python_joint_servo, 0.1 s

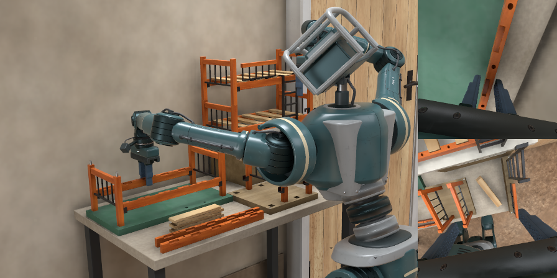R joints 142 48 -97 104 -46 111 -118, 328 -209 1121, -1 0 -100, 0 -100 0, 110. L joints 105 39 -113 64 -74 84 111, 581 322 854, 0 0 -100, 100 0 0, 26. Torso joints 257. Base. Camera -951 1209 1406, 78 -59 -23, -61 -79 -4
right.servo_j([2.482, 0.833, -1.694, 1.809, -0.811, 1.945, -2.053])
right.gripper.move(0.110)
left.servo_j([1.833, 0.686, -1.969, 1.110, -1.289, 1.459, 1.940])
left.gripper.move(0.026)
torso.move(0.257)
base.move(0.000, 0.000, 0.000)

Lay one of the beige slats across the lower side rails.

left.servo_j([1.866, 0.679, -1.957, 1.096, -1.280, 1.502, 1.935])
